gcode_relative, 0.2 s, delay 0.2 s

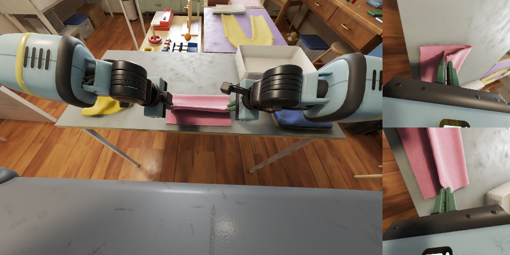R 510 -132 62, 47 19 -86, 88 -1 47, 3. L 510 95 61, 45 -23 -86, 88 -1 47, 4. Base. Camera 202 2 428, 51 2 -86, 4 -100 0

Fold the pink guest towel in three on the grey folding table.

T1 G91 G1 X-10.5 Y-0.4 Z-7.9 A0.1 B-2.9 C0.0 S0.0
T2 G91 G1 X-10.5 Y0.0 Z-8.6 A-0.2 B-3.1 C-0.5 S0.0
